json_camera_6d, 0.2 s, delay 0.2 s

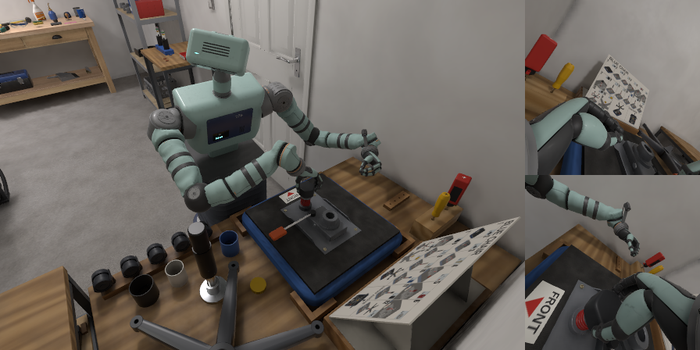R 160 47 989, 3 77 64, 97 -17 17, 48, tips 12 7 105, 18 68 106, 3 67 105. L 372 -14 1023, -77 48 -41, -63 -48 61, 0, tips 12 -35 104, 18 -42 105, 4 -41 105. Base. Camera 839, -3 -77 -64
{"right": {"position": [0.160, 0.047, 0.989], "rotation": [-0.239, -0.615, 0.751, 0.970, -0.175, 0.166], "gripper": 0.048, "thumb": [0.012, 0.007, 0.105], "index": [0.018, 0.068, 0.106], "middle": [0.003, 0.067, 0.105]}, "left": {"position": [0.372, -0.014, 1.023], "rotation": [-0.099, -0.732, -0.674, -0.626, -0.481, 0.614], "gripper": 0.000, "thumb": [0.012, -0.035, 0.104], "index": [0.018, -0.042, 0.105], "middle": [0.004, -0.041, 0.105]}, "base": [0.000, 0.000, 0.000]}

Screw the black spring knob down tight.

{"right": {"position": [0.160, 0.047, 0.989], "rotation": [-0.149, -0.627, 0.765, 0.988, -0.122, 0.093], "gripper": 0.033, "thumb": [0.016, 0.043, 0.096], "index": [0.017, 0.045, 0.101], "middle": [0.003, 0.054, 0.102]}, "left": {"position": [0.372, -0.014, 1.023], "rotation": [-0.099, -0.732, -0.675, -0.626, -0.481, 0.614], "gripper": 0.000, "thumb": [0.013, -0.037, 0.103], "index": [0.017, -0.040, 0.104], "middle": [0.003, -0.040, 0.105]}, "base": [0.000, 0.000, 0.000]}
